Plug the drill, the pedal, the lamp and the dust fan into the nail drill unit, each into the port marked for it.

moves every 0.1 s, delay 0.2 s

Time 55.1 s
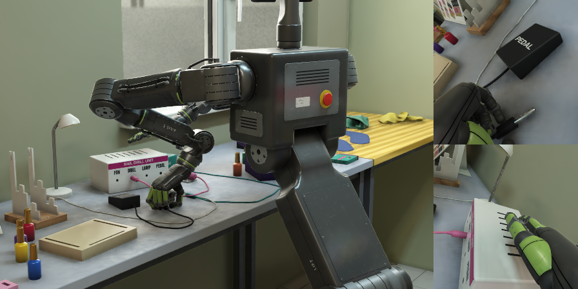C511 R456616802481594472405475482029t555604575i527643597m505653603r482645597l460623585e563567817 L466642725500600501589500545010t517471606i518435607m507457575r490459566l479461560e432559707

Li500504501
L502500500i500504501
L502500500t500499501i500504501
Lt500501500i500501500m500500499
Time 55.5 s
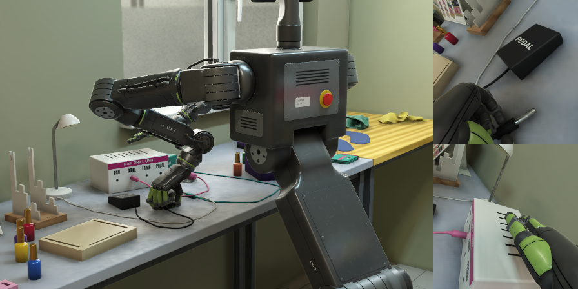C511 R456616802481594472405475482029t555604575i527643597m505653603r482645597l460623585e563567817 L465642724500600501589500545004t517467606i518438607m507457575r490459566l479461560e431559707

Lt501497498i501503498m500500497r500500498l500499498
L502500500t501494496i501505497r500500497l501500497
L501499500m500500497l501500497
Lt501493498i501506498m500500497r500500497l501500497
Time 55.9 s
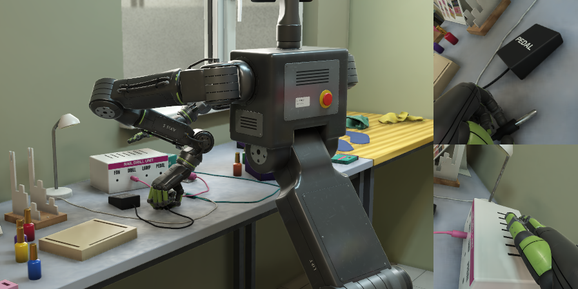C511 R456616802481594472405475482029t555604575i527643597m505653603r482645597l460623585e563567817 L466642724500600501589500545003t517467606i518440607m507456573r490459566l479461559e431559707

L501499499m500500497r500500497
Li501507498m500500497l500500498
Lt500494497i501507497m500500497r500500497l500500498
hold
